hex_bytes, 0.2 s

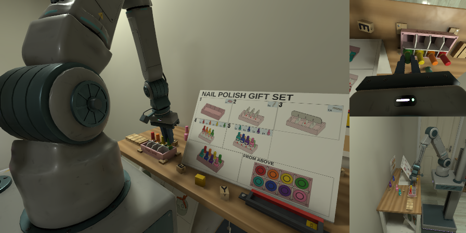R -40 268 610, 14 97 19, -83 1 56, 15. Base. Camera 341, -2 27 96, 100 6 0

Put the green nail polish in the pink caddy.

80280380F800800800C5C800800800
